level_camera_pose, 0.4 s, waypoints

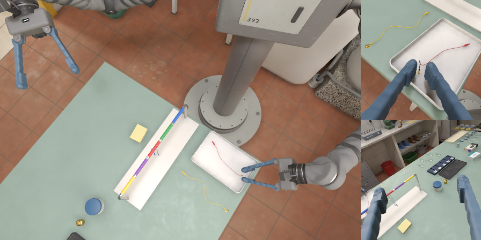R -338 618 302, 29 34 -90, -96 5 -29, 124. L 228 948 86, -81 59 3, 4 0 100, 15. Camera 988, 0 96 29, 100 0 0
R415654326529534410404505471124 L557737272419559503504500600015

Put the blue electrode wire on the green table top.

L563722271419559503504500600038
